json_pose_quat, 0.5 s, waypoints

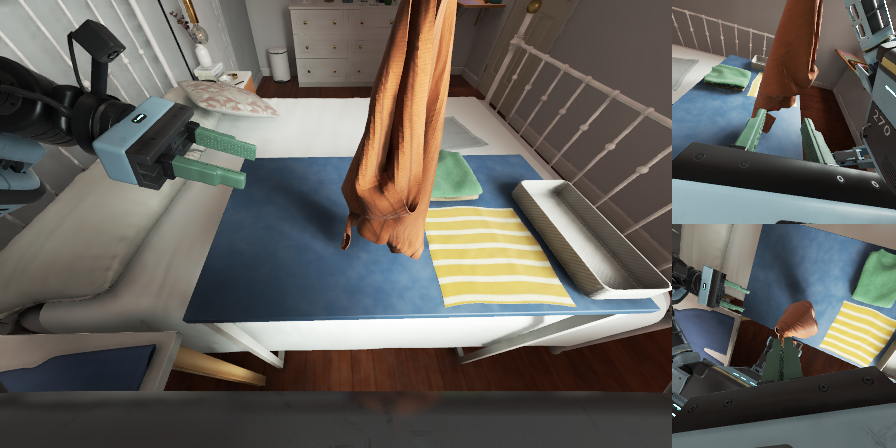R 451 -88 1264, 11 31 -94, 57 -80 -19, 3. L 454 123 1052, 0 -94 -34, -100 0 1, 50. Base. Head 0 52. Camera 212 0 1231, 62 0 -78, 0 -100 0
{"right": {"position": [0.451, -0.088, 1.264], "rotation": [0.132, -0.943, -0.287, -0.101], "gripper": 0.003}, "left": {"position": [0.454, 0.123, 1.052], "rotation": [0.408, 0.583, -0.576, 0.402], "gripper": 0.050}, "base": [0.000, 0.000, 0.000], "head": [0.000, 0.899]}

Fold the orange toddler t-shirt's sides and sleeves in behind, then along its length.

{"right": {"position": [0.450, -0.087, 1.268], "rotation": [0.128, -0.982, -0.108, -0.091]}, "left": {"position": [0.455, 0.112, 1.055], "rotation": [0.411, 0.581, -0.574, 0.406], "gripper": 0.049}, "base": [-0.001, 0.000, 0.000]}
